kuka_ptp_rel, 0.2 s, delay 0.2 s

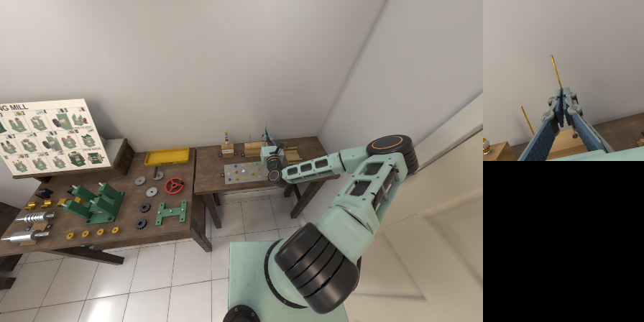R joints 53 83 45 126 -33 -78 131, 627 -3 165, 100 7 -1, 7 -100 0, 1. Torso joints 414. Base. Camera -5 134 733, 62 -1 -79, -2 -100 0

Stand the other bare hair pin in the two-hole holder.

PTP_REL {A1 -0.09, A2 0.33, A3 -0.21, A4 -0.27, A5 -0.26, A6 -0.05, A7 0.04}
GRIP(0.0)
